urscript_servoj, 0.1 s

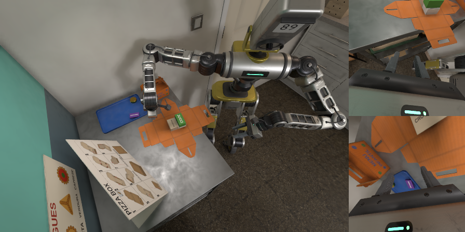R joints 75 104 -83 116 86 -103 -89, 211 -505 955, -34 -15 -93, 92 16 -36, 72. L joints 49 38 -72 130 -116 56 -6, 292 -40 926, 2 -72 -69, -100 -2 0, 40. Torso joints 421. Base. Camera 723 -297 1696, -55 -9 -83, -11 99 -4
servoj([1.3093, 1.8162, -1.4511, 2.0262, 1.4960, -1.7949, -1.5513]) # right
rq_move(89) # right
servoj([0.8621, 0.6622, -1.2651, 2.2697, -2.0257, 0.9827, -0.1003]) # left
rq_move(163) # left
set_torso([0.421])
set_base([0.000, 0.000, 0.0000])

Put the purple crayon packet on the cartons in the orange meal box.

servoj([1.2983, 1.8462, -1.4444, 1.9572, 1.4897, -1.7604, -1.3328]) # right
set_base([0.000, 0.000, 0.0003])
